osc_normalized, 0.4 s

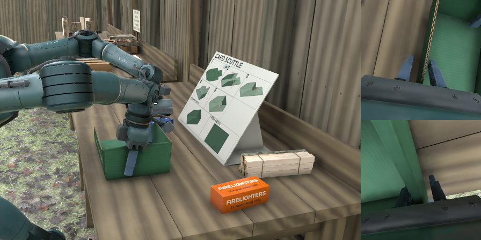R 442 -49 31, -22 -5 -97, 19 -98 0, 36. L 529 124 41, 6 -50 -86, -98 -19 5, 34. Base. Camera 465 -937 474, 12 94 -33, 99 -12 3

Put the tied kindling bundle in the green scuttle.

[0.001, 0.000, 0.271, 0.000, 0.000, 0.000, 0.34, -0.005, 0.003, 0.277, 0.000, 0.000, 0.000, 0.38, 0.000, 0.000, 0.000]
